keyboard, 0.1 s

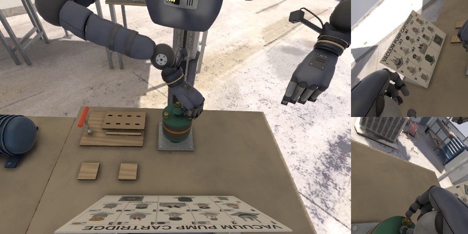R 83 494 453, 2 100 -1, 87 -2 -50, 8, tips 14 31 124, 15 63 126, 7 44 68, -10 41 61, -22 40 55. L 325 341 381, -1 100 -1, 62 1 78, 15, tips 17 -26 106, 17 -68 108, 7 -44 74, -10 -40 66, -21 -39 59. Base. Camera 1490, 5 75 66, 100 -6 0

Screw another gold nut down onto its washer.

R> q6 x1 middle 0 -1 2 ring 0 0 2 little 0 0 1
